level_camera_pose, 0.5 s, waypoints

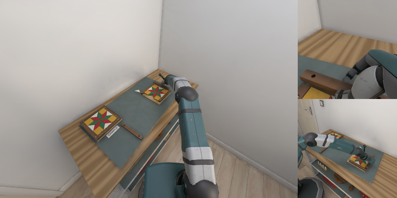R 129 617 827, -50 81 31, 64 10 76, 10, tips 15 29 125, 15 63 126, 7 44 68. Base. Camera 680, 0 71 71, 100 0 0
R532654457450581531564510576010t500500500i500500500m500500500 B500500500

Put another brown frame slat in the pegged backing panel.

R532656457450580533565510575000t501506499i501494499m500500501
